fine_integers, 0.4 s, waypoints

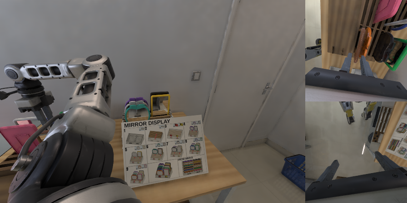R 323 -110 404, 0 0 -100, 0 100 0, 110. L -77 656 294, 0 0 -100, 39 92 0, 26. Base. Head 55 25. Camera 93 76 563, 52 74 -42, 82 -57 0
32334,-10989,40444,3,31413,37,11000,-7685,65634,29447,6331,30767,-72,2600,0,0,0,9611,4361

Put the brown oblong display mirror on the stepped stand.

32323,-10985,40449,3,31411,35,11000,-10113,66438,28725,6329,30754,-59,2600,-17,1,0,9604,4361
